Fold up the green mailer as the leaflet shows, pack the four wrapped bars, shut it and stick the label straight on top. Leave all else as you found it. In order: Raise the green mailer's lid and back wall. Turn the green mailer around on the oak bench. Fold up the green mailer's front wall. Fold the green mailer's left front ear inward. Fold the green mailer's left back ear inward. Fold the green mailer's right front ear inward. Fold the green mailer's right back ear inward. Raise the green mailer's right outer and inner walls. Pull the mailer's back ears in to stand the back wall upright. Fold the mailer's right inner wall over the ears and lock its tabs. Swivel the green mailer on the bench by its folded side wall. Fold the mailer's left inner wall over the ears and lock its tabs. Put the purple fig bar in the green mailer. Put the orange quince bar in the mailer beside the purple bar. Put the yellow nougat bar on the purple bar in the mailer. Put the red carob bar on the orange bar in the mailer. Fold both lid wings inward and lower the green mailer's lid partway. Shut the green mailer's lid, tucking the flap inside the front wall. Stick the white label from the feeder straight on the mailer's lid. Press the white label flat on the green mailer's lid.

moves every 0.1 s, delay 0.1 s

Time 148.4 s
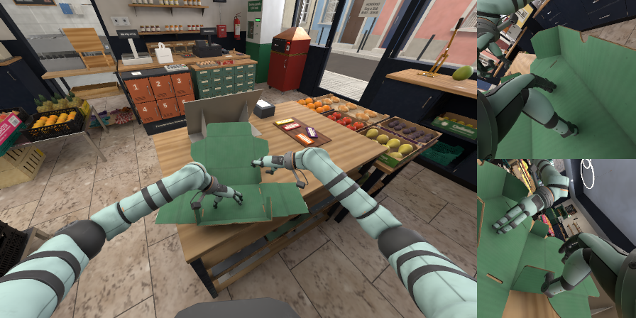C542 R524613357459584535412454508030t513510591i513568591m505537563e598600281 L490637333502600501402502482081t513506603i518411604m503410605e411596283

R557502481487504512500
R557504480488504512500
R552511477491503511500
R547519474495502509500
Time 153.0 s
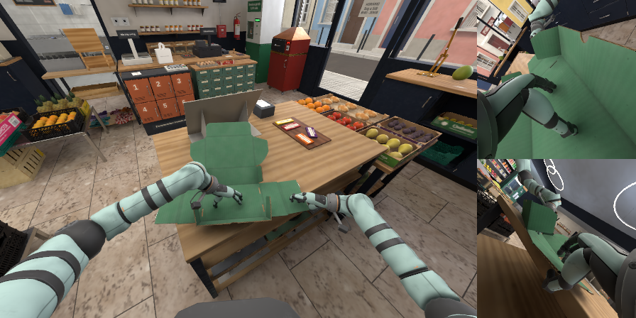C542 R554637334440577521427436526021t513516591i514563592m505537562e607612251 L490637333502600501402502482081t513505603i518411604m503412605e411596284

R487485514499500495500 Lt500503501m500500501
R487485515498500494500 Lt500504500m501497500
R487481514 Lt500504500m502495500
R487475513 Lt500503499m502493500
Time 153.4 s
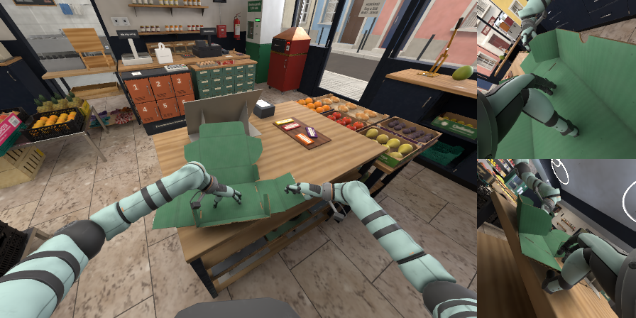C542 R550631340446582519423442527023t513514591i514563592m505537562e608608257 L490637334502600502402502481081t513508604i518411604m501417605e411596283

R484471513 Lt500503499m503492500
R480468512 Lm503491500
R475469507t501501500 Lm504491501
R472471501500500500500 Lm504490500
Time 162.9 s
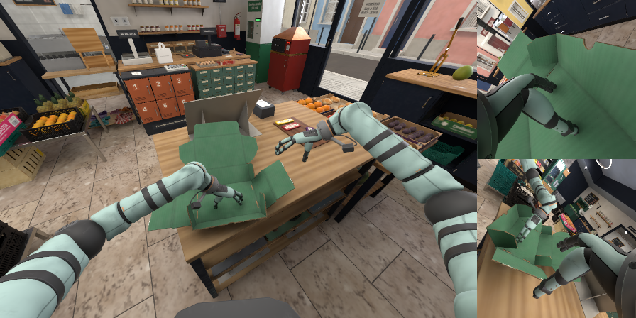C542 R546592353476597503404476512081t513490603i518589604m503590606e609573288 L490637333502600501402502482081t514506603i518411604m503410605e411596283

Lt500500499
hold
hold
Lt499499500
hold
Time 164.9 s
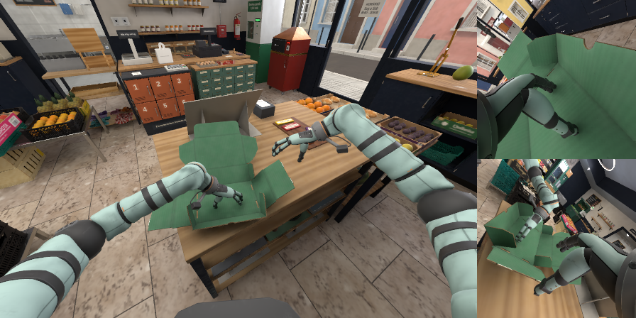C542 R542594355478597506403477509079t513495604i518587605m503587605e606574291 L490637333502600501402502482081t513506603i518411604m503410605e411596283

R476510507507495496500t500512500i500488500m500488500
R477510507507495496500t500512500i500488500m500488500
R477511507506495497500t500515500i500487500m500488500
R477511507506496497500t500513500i500488500m500488500
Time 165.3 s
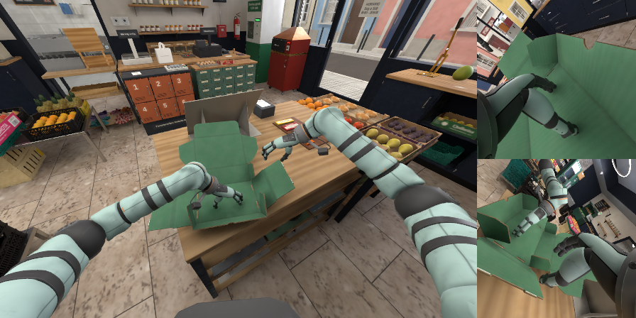C542 R532600358483598514401483499048t513510605i518571605m503572605e599577295 L490637333502600501402502482081t513506603i518411604m503410605e411596283

R477511508507496496500i500489500m500488500
R477510508507495496500t500503500i500495500m500495500
R478511507507495497500t500502500i500496500m500495500
R479512507507496497500t500507498i500495499m500498499
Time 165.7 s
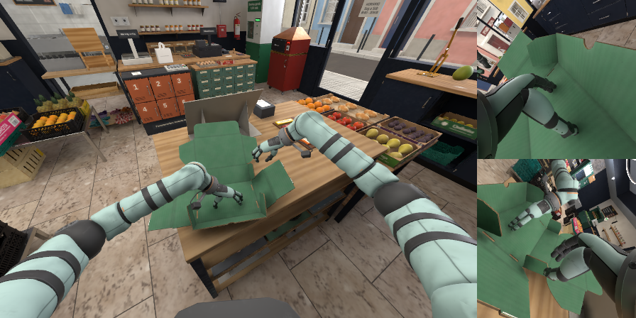C542 R524604362486597521401488491024t513522605i518558605m503559605e590579299 L490637333502600501402502482081t513506603i518411604m503410605e411596283

R484512507505497497500t500501500i500498500m500498500
R490513506t501507498i500495499m500497499
R495515505t501514495i500490497m500494498
R498516504t500498500i500501500m500499500
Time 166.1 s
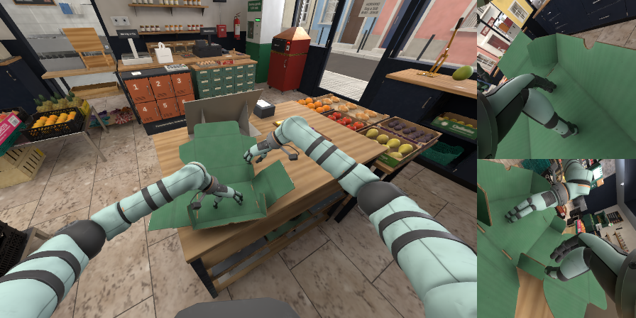C542 R516610365489595528401493484017t513525604i518554605m504556605e584581301 L490637333502600501402502482081t513506603i518411604m503410605e411596283

R498516504 Lm498506501
R498516505t499489503i500507502
R498516505t500495502
R498514505t500498501
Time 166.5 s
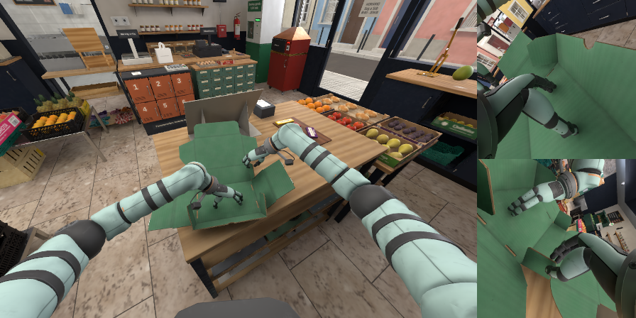C542 R514619368489595528401493484016t513525604i518554605m503555605e580584301 L490637333502600501402502482081t513506603i518411604m503410605e411596283

R498508502
hold
hold
R500499500
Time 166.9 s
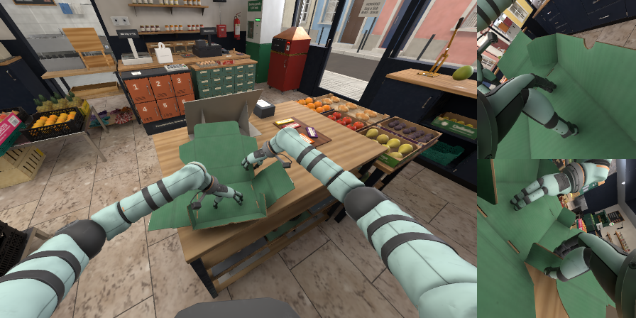C542 R514623369489595528401493485019t513523605i518555605m503555605e578586301 L490637333502600501402502482081t513506603i518411604m503410605e411596283

Lm498506502
hold
hold
hold
hold
Lt499499500
hold
hold
Lm498507502
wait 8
Rt500503500i500499500m500499500
Rt500506500i500495500m500496500
hold
Rt500506500i500495500m500496500
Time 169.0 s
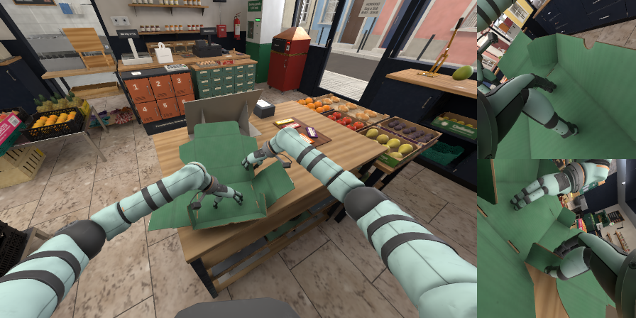C542 R514623369489595528401493485013t513527605i518553605m504553605e578586301 L490637333502600501402502482081t513506603i518411604m503410605e411596283

Rt500505500i500495500m500495500 Lm498507501
Rt500505500i500495500
Rt500505500i500495500m500495500
Rt500506500i500494500m500495500
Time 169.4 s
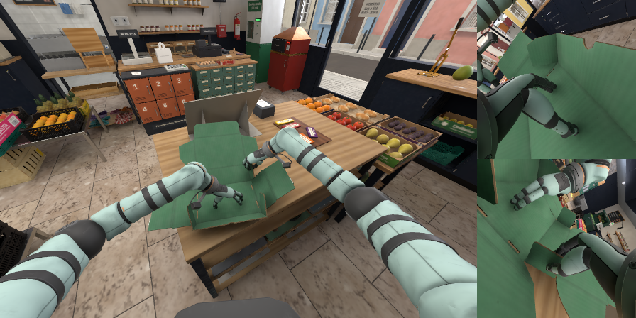C542 R514623369489595528401493485002t513532605i518547606m504548605e578586301 L490637333502600501402502482081t513506603i518411604m503410605e411596283

Rt500501500m500497500
Rt501508497i500495498m500499499 Lt498499500
Rt502515493i499492495m500497497
Rt503522490i499489494m500495497
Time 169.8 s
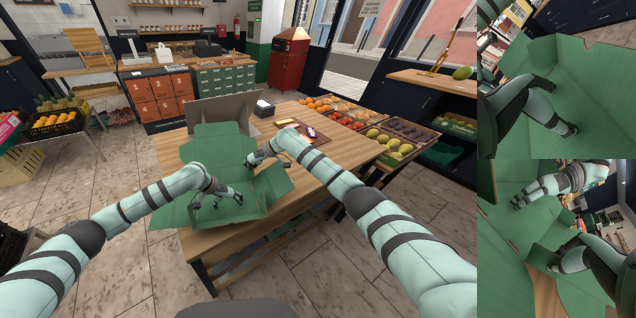C542 R514623369489595528401493485000t513533605i518544606m503546605e578586301 L490637333502600501402502482081t513506603i518411604m503410605e411596283

Rt502520491
Rm501494497 Lm498507502
Rt502518492i498488495
hold
Lm498508502
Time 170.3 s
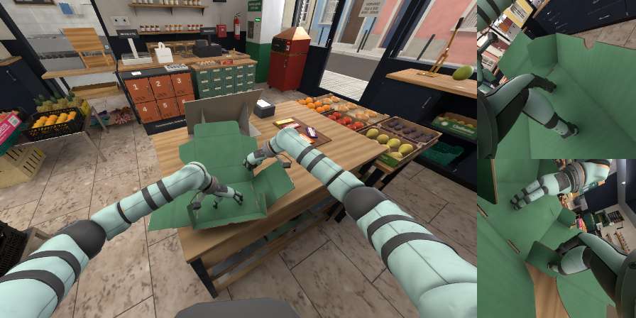C542 R514623369489595528401493485000t513535604i519545605m504546605e578586301 L490637333502600501402502482081t513506603i518411604m503410605e411596283

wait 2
R500499498
R500498497
R500498494501500500500
R500497491 Lt499499500
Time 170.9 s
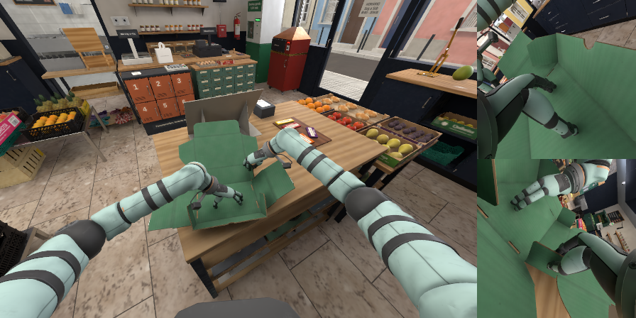C542 R514623368489595528401493485000t513535604i519545605m504546605e579586300 L490637333502600501402502482081t513506603i518411604m503410605e411596283

R500497489
R501498488501500500500
R502499486
R502500485
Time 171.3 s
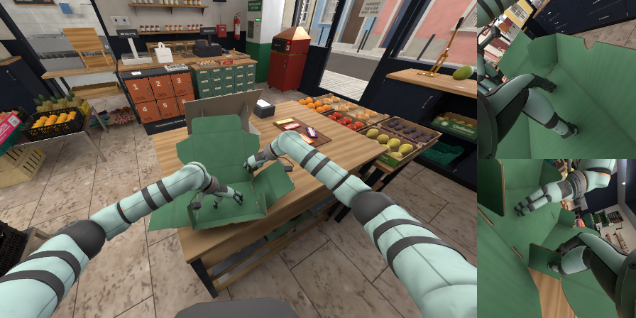C542 R514622365489595530401493485000t513535604i519545605m504546604e583588298 L490637333502600501402502482081t513506603i518411604m503410605e411596283

R502502486500500501500
R501503486501500501500
R502504486t504518492i498487494
R502505488
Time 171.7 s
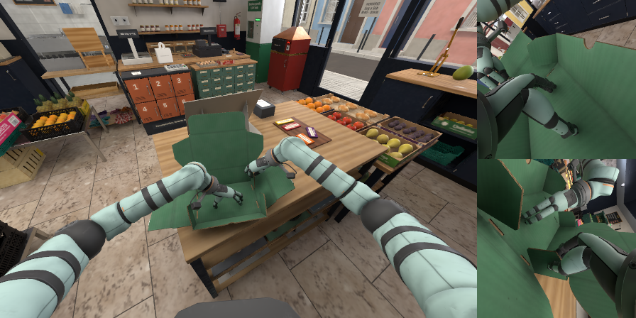C542 R515623358489594532401493485000t512535604i519545605m504546604e588591294 L490637333502600501402502482081t513506603i518411604m503410605e411596283

R501504490500499500500
R501504492
R501503494500500500500 Lm498508502
R500503494
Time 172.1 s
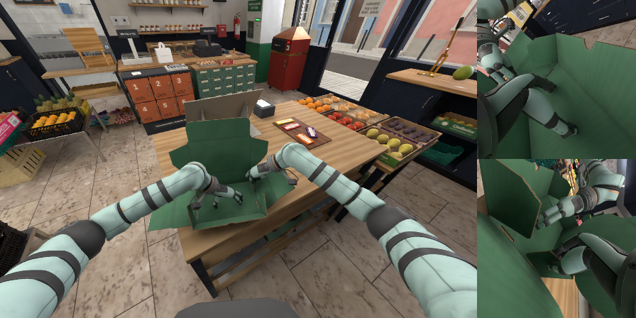C542 R516626354488594532401493485000t512534604i522544605m504545604e591593291 L490637333502600501402502482081t513506603i518411604m504410605e411596283

R500503496t505519492i495487494m500496499
R500503498
R500503498t506520491i494486493
R500503498
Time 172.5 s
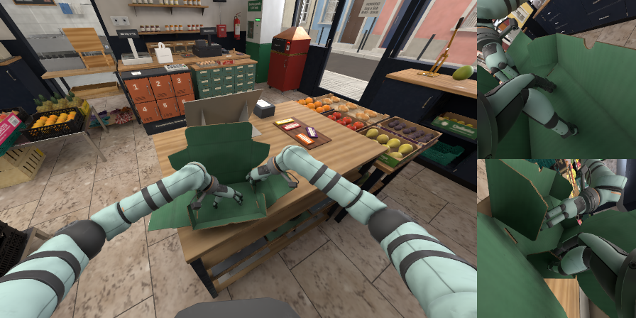C542 R516627353488594533401493485000t512534604i524543605m504545604e591594290 L490637333502600501402502482081t513506603i518411604m504410605e411596283

hold
Rt508520492i497487494
hold
hold
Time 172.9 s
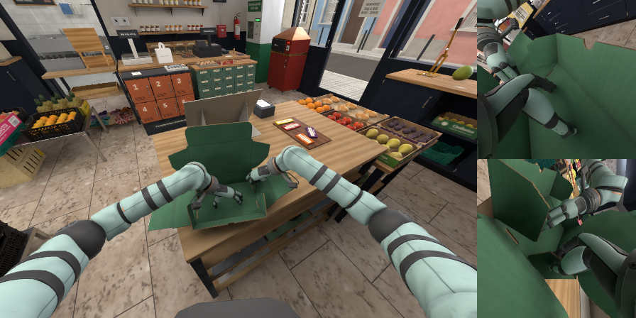C542 R516627353488594533401493485000t510535604i517544605m504545605e591594290 L490637333502600501402502482081t513506603i518411604m503410605e411596283

Rt510520491i503489495
hold
hold
Ri499487494m500495497
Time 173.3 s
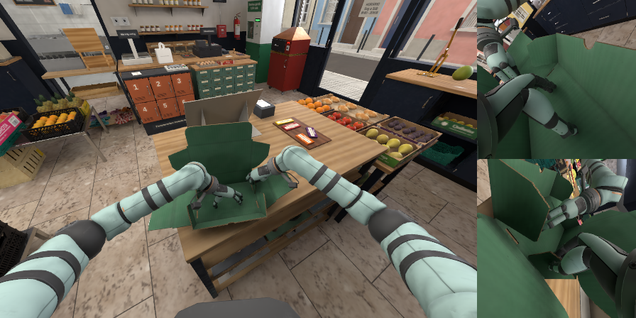C542 R516627353488594533401493485000t511535604i518544605m504546605e591594290 L490637333502600501402502482081t513506603i518411604m503410605e411596283

hold
R499502499i496486493 Lt500499500m498507502
hold
Rt508520491i493486493
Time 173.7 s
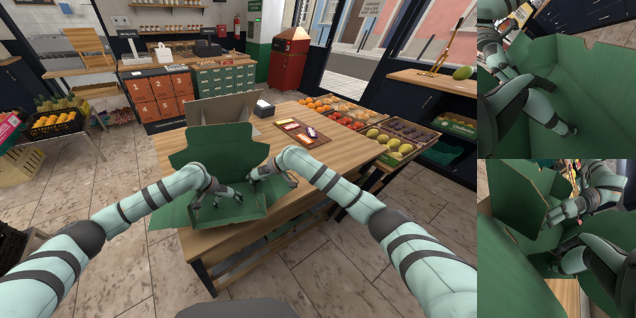C542 R516627353488594533401493485000t513534605i523543605m504545604e591594290 L490637333502600501402502482081t513506603i518411604m504410605e411596283

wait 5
Rt510520491i496486493m500496498
hold
hold
Ri500488495
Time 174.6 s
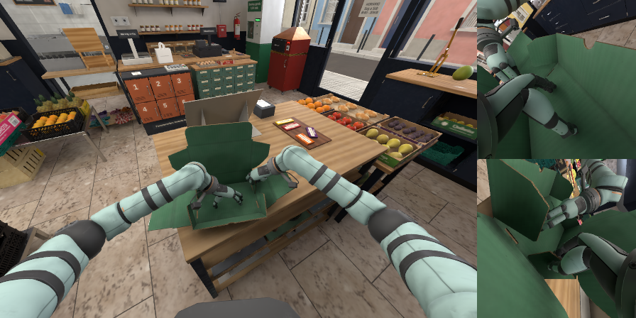C542 R516627353488594533401493485000t513534604i518544605m504545604e591594290 L490637333502600501402502482081t513506603i518411604m504410605e411596283

hold
Lt501500501
Ri496486493
hold
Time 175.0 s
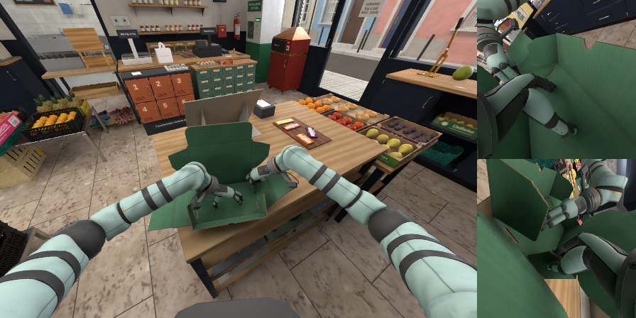C542 R516627353488594533401493485000t514534605i521544605m504545604e591594290 L490637333502600501402502482081t513506603i518411604m504410605e411596283

Ri495485492 Lm497507501
hold
hold
Ri499488494
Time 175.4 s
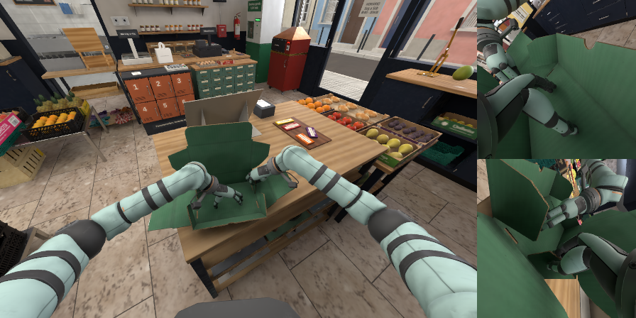C542 R516627353488594533401493485000t514534605i518544605m504545604e591594290 L490637333502600501402502482081t513506604i518411604m503411605e411596283

Ri500489495
hold
Ri497486494 Lm498506502
Ri499487495
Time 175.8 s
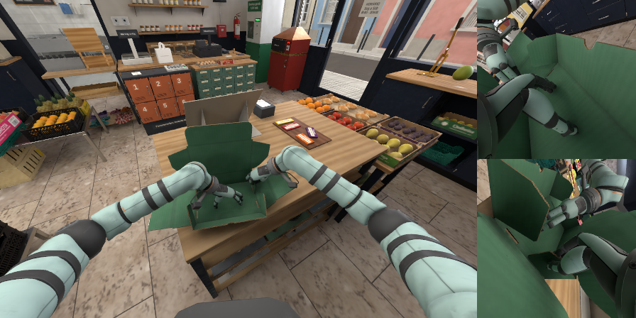C542 R516627353488594533401493485000t514534605i517544605m504545604e591594290 L490637333502600501402502482081t513506603i518411604m503411605e411596283

hold
Ri496486493
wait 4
Lm498506501
hold
hold
Lm498505501
hold
hold
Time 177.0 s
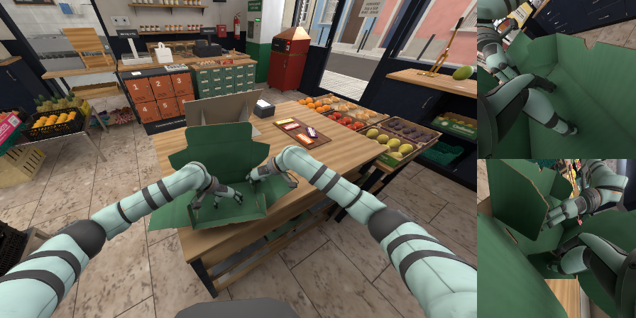C542 R516627353488594533401493485000t515534605i521543605m504545604e591594290 L490637333502600501402502482081t513506604i518411604m504411605e411596283

hold
L495480500
L493456499m497505502
L494445498t499503500m500499500
Rt507521491i495486493m500497499 L493446497499499500500t499504500m502496499
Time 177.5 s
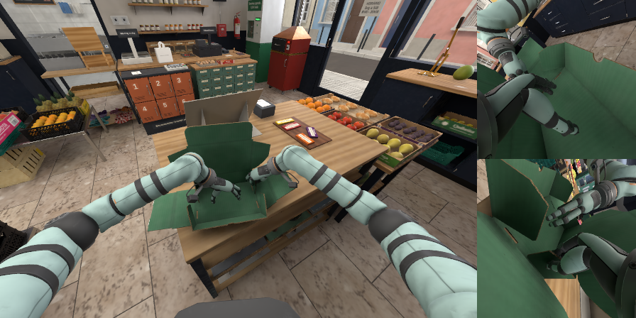C542 R516627352488594533401493485000t515534605i521543605m504545604e592594290 L489628332501600501402501482080t514506604i518411604m501415606e409590285

L489457495496495494500t499504500
L485471493493489488500
L483484492490484482500m501499500
L483492492488480477500m500499500e477523467
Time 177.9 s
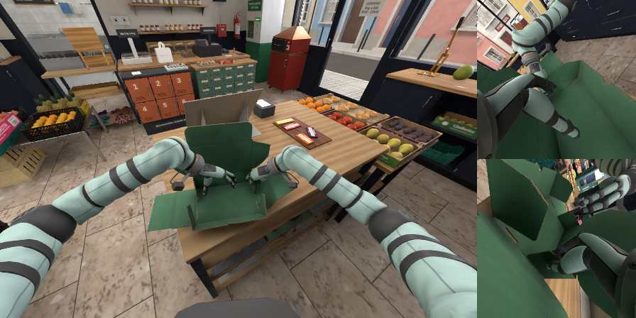C542 R516627352488594533401493485000t515534605i521544605m504545605e591594290 L484609330513599495405511470081t513510603i518411604m503411605e401582285

L482496491487478475500e478528461
L481498490486477474500
L481500490486477474500
L481501489487478475500
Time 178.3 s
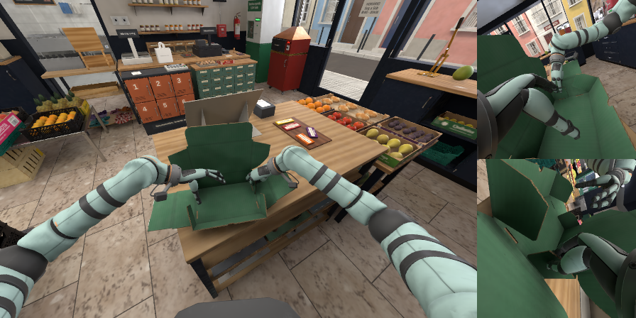C542 R516627352488594533401493485000t515534605i521544605m504545605e592594290 L478608326552585487430533437081t513510603i518411604m503410605e391593268

L481501488487478475500
L482501488487477474500
L483501488487477474500
L483501488487477474500e507523450
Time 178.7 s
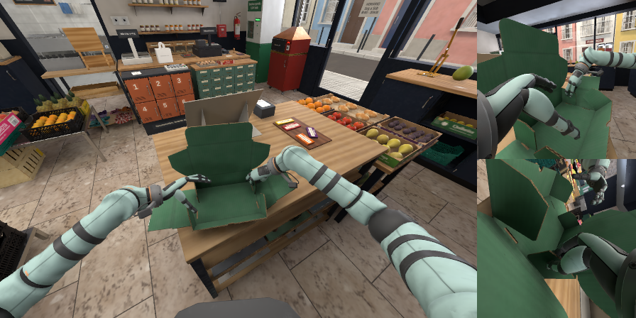C542 R516627352488594533401493485000t515534605i521543605m504545605e592594290 L470608322582557497470538412081t513510603i518411604m503410605e386603247

L484501487487478474500e511522450
L485501488488479476500e514519455
L491500492493487485500
L498499497498495494500
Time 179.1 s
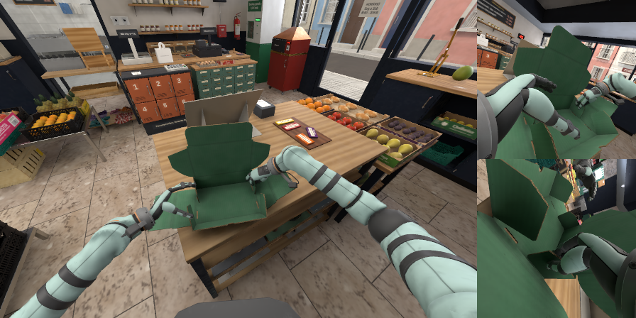C542 R516627353488594533401493485000t515534605i521544605m504545605e592594290 L464608319595529515508525404081t513510603i518411604m503410605e390612226

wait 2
L500498499
hold
Rt506521491
hold
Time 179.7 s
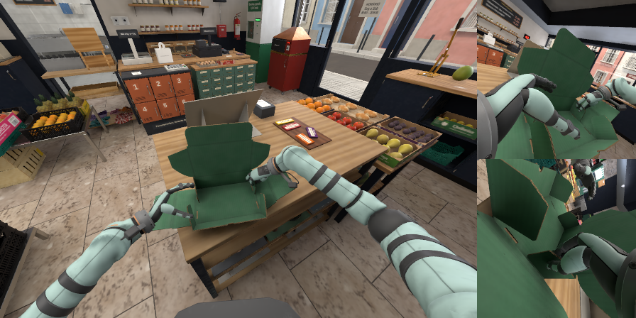C542 R516627353488594532401493485000t515534605i521544605m504545605e592594290 L463607318595524519513523404081t513510603i518411604m503410605e391613223

hold
hold
hold
hold
hold
hold
hold
hold
hold
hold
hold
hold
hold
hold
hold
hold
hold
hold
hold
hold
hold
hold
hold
Rt505521490
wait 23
L507511501499500497500
L513522502499500495500
L512521504500500495500
L507516506499500495500
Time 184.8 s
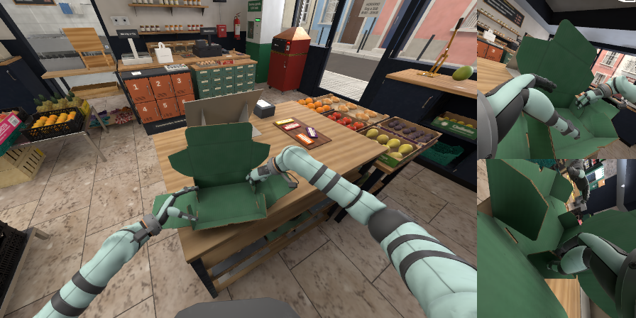C542 R516627353488594532401493485000t515534605i521544605m504545605e592594290 L467614319596519519514522403081t513510603i518411604m503410605e394615224

L501509510498500496500
L497503514497499496500
L496500516496499496500
L496500517496499497500
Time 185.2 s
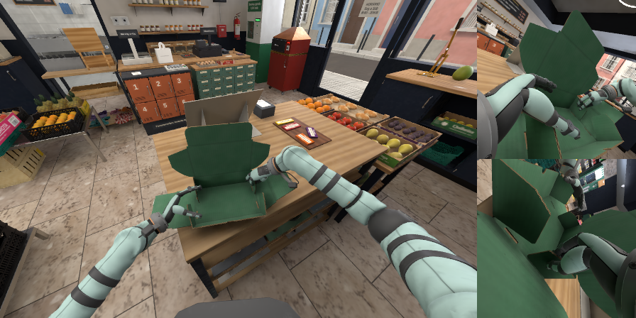C542 R516627353488594533401493485000t515534605i521544605m504545605e592594290 L467617325597513519516517403081t513510603i518411604m503410605e400620226

L496501518497500498500
L497502517499500498500
L497504515499499499500
L497506513497499499500t499500500
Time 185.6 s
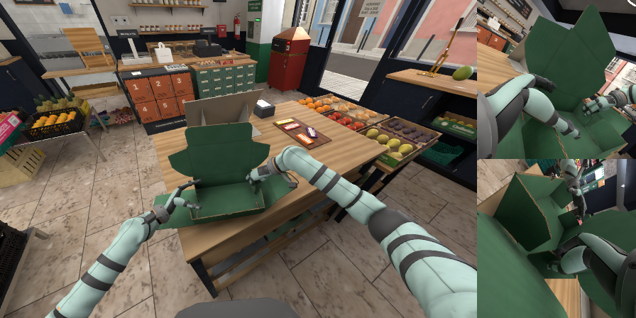C542 R516627353488594532401493485000t515534605i521544605m504545605e592594290 L466618332598510518517513402081t513510603i518411604m503410605e402620232

L499507506496499498500
L500507499495499498500
L500506497
L500504498498500499500t497501499
